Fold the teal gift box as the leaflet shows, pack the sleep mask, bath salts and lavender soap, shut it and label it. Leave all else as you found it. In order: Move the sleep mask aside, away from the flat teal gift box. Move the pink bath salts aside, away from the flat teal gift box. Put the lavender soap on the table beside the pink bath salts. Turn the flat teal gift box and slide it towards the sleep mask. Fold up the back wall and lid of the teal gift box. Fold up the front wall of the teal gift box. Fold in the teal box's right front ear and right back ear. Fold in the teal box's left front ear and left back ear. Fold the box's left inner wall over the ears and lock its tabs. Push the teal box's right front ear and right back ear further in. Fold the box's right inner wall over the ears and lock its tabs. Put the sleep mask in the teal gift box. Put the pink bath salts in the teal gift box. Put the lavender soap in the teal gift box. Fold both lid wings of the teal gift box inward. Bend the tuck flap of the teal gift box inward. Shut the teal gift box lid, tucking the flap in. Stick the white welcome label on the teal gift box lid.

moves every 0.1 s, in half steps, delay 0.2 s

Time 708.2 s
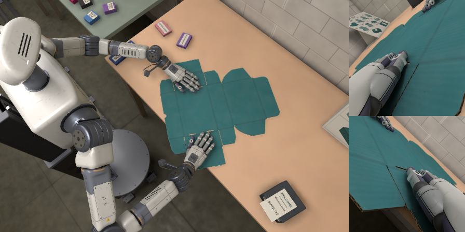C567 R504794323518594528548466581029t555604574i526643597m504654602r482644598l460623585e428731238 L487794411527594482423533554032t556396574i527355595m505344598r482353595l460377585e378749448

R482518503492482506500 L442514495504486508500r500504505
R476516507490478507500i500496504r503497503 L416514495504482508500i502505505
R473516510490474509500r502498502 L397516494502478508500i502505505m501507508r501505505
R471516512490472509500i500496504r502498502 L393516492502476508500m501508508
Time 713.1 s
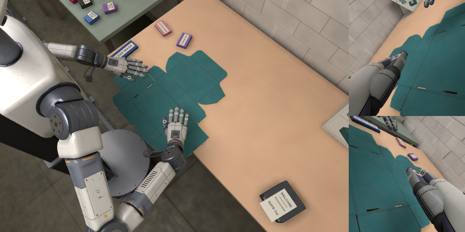C567 R476766341503596528510471595029t555604574i527643597m505653602r482644598l460623585e432700240 L426763413522597506403521509029t556396574i527359600m504346602r482355597l460377585e314721436

R400540566500540498500e324566580 L513524619514506525500
R402544564498540498500e331542590 L511528622509508523500
R411554557500536500500e345526597 L513534625503514522500
R429562546500528500500 L515538621493520516500
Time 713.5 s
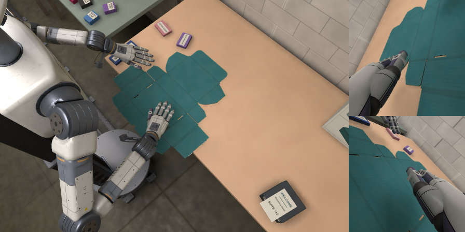C567 R459772352509596528531470590029t555604574i527643597m505653602r482644598l460623585e407711250 L428767433508599515401506513029t556396574i527359600m504346602r482355597l460377585e320717446

R452566529500518500500 L524540607482526507500
R475564516 L529542588476530495500
R492558504 L540536564471534480500e552504507
R500550500500500500500 L549528543470532466500
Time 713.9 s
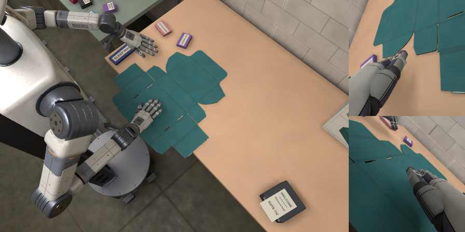C567 R445784362515596525549471582029t555604574i527643597m505653602r482644598l460623585e382715268 L431775457498599512404495526029t556396574i527359600m504346602r482355597l460377585e329709459

R502542498 L551524523472528460500
R500536500502500498500 L547528509476524459500
R500534500504500494500 L538532500484518469500
R504534504507500490500 L528536494491510481500
